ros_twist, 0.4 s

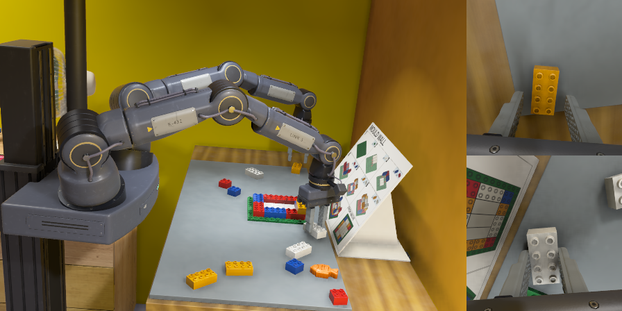R 630 28 39, 0 0 -100, -82 -57 0, 31. L 595 545 61, 0 0 -100, -99 16 0, 48. Base. Camera 475 -1299 666, -6 95 -32, 99 9 7

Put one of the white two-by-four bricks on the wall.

right_twist: {linear: {x: -0.057, y: 0.060, z: 0.118}, angular: {x: 0.00, y: 0.00, z: 0.72}}
right_gripper: {position: 0.018}
left_twist: {linear: {x: 0.000, y: 0.000, z: 0.000}, angular: {x: 0.00, y: 0.00, z: 0.00}}
left_gripper: {position: 0.048}
cmd_vel: {linear: {x: 0.000, y: 0.000}, angular: {z: 0.000}}
